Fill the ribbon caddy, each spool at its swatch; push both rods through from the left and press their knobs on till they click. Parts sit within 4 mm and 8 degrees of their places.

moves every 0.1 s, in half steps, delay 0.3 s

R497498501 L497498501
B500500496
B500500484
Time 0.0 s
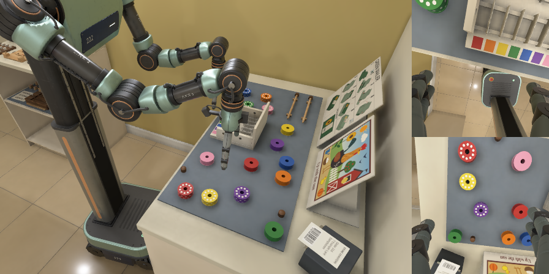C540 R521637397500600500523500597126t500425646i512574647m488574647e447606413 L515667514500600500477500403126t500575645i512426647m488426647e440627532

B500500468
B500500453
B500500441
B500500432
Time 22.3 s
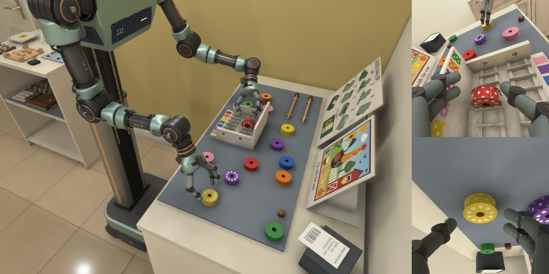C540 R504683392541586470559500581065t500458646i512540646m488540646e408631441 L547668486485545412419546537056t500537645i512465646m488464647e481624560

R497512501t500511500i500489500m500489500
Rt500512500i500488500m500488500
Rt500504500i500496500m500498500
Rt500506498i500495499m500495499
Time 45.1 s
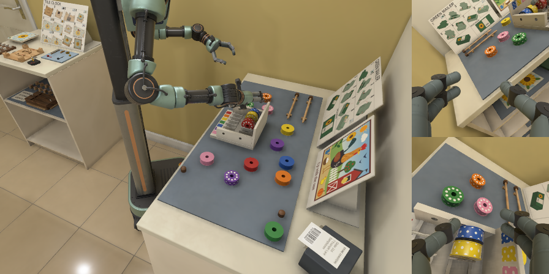C540 R554663502549560563583446486056t500463645i512536647m488537647e452612438 L532658600574537443433554449056t500537645i512465646m488464647e411626621

R516494538448466496500t500498500
R514498537453464497500t500497500i500503500m500503500
R516500538453460497500
R514504537455460496500t500497500i500503500m500503500
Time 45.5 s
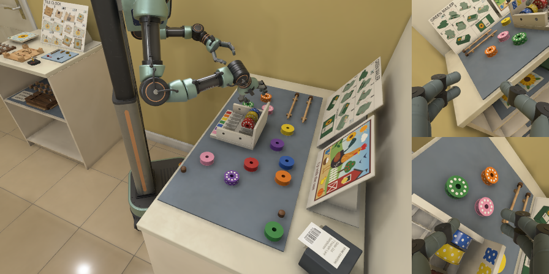C540 R558662509540579547580445524059t500462645i512538647m488538647e460623455 L532658601574537443433554449056t500537645i512465646m488464647e411626621

R516506538455456496500i500502500m500502500
R517508537458456495500
R519508533460454492500
R520510529464452489500
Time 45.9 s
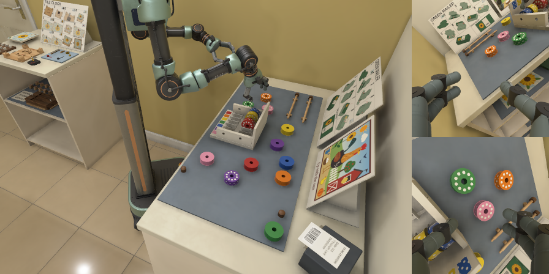C540 R561663517531590530566457562065t500459645i512540647m488540647e468630480 L532658601574537443433554449056t500537645i512465646m488464647e411626621

R522512525467450489500
R523516519471448486500
R525520513473448483500
R527524502475448480500
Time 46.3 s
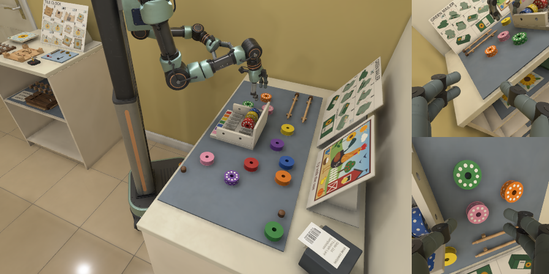C540 R566665523529594516537474589065t500458645i512540647m488541647e473629498 L532658601574537443433554448056t500537645i512465646m488464647e411626621

R524528491479448477500
R519530484483452475500
R514530481487458475500
R509526482490468478500
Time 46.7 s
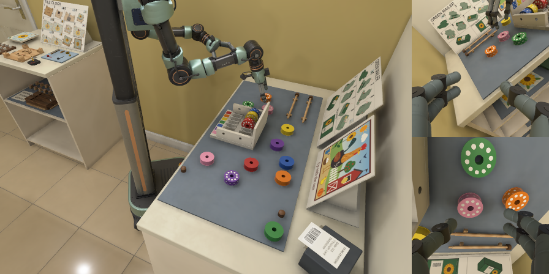C540 R572670525536593511499489599065t500458645i512540647m488541647e474628501 L532658601574537443433554448056t500537645i512465646m488464647e411626621

R503520488494478482500
R500514493497486489500
hold
hold
